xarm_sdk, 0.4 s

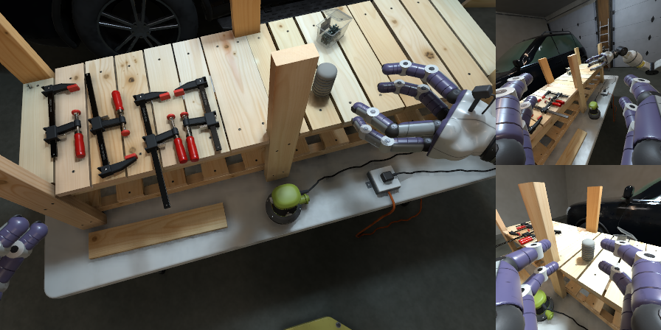R 809 -20 461, 65 74 -20, 75 -66 -1, 111, tips 29 -74 234, 29 62 234, -29 62 234, -29 -62 234. L 414 543 593, 69 -72 -7, -72 -67 -21, 202, tips 29 117 235, 29 -117 234, -29 -117 234, -29 117 234. Camera 392 288 1047, 41 0 -91, -5 -100 -3
right.set_servo_cartesian([809.1, -20.3, 460.6, -177.5, -78.2, 46.1])
right.set_gripper_position(467)
right.move_thumb(29.5, -73.9, 234.4)
right.move_index(29.5, 62.4, 234.4)
right.move_middle(-29.5, 62.4, 234.4)
right.move_ring(-29.5, -62.4, 234.4)
left.set_servo_cartesian([414.3, 542.8, 592.8, -109.3, -77.4, -117.3])
left.set_gripper_position(850)
left.move_thumb(29.4, 116.9, 234.5)
left.move_index(29.5, -116.9, 234.5)
left.move_middle(-29.5, -116.9, 234.5)
left.move_ring(-29.5, 116.9, 234.5)

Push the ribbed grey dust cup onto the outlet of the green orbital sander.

right.set_servo_cartesian([860.9, 13.3, 413.7, -179.1, -75.3, 35.0])
right.set_gripper_position(362)
right.move_thumb(29.5, -55.1, 234.4)
right.move_index(29.5, 55.0, 234.4)
right.move_middle(-29.5, 55.0, 234.4)
right.move_ring(-29.5, -54.9, 234.4)
left.set_servo_cartesian([414.0, 543.0, 592.8, -108.6, -77.4, -118.0])
